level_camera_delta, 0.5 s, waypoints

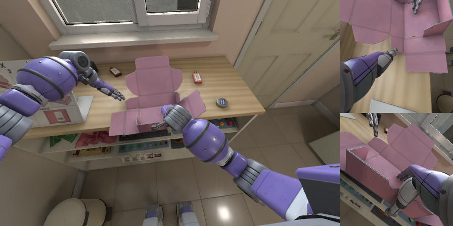R -17 518 324, -1 100 5, -25 -5 97, 96, tips 15 -9 123, 21 106 124, 4 106 125, -13 107 121. L -332 467 399, -34 88 -33, -66 -47 -59, 30, tips 56 -104 74, 27 -145 96, 5 -153 102, -17 -145 97. Base. Head -6 54. Camera 1392, 0 81 59, 100 0 0

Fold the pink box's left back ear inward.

R501514498494500499500t501501500i500500500m500500502r500500500 L529510482502507499499t500500500i500501501m499500500r500500500 B500500500
